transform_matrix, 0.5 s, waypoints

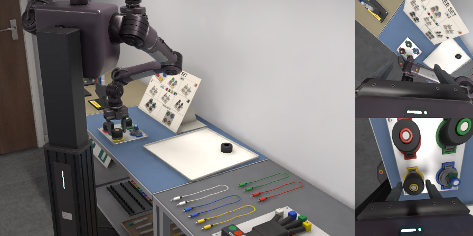R 284 -14 46, 0 0 -100, 74 -67 0, 62. L 440 -49 501, 0 0 -100, 0 -100 0, 110. Base. Camera -1547 -992 971, 87 32 -38, 34 -94 0
right matrix: 0.674 0.739 -0.005 0.284 0.739 -0.674 -0.004 -0.014 -0.006 -0.001 -1.000 0.046; gripper: 0.062
left matrix: 1.000 0.000 -0.002 0.440 0.000 -1.000 0.002 -0.049 -0.002 -0.002 -1.000 0.501; gripper: 0.110
base: 0.000 0.000 0.000

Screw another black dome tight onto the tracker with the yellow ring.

right matrix: 0.284 0.959 -0.003 0.283 0.959 -0.284 -0.005 -0.014 -0.006 -0.002 -1.000 0.046
left matrix: 1.000 0.000 -0.002 0.440 0.000 -1.000 0.001 -0.049 -0.002 -0.001 -1.000 0.501
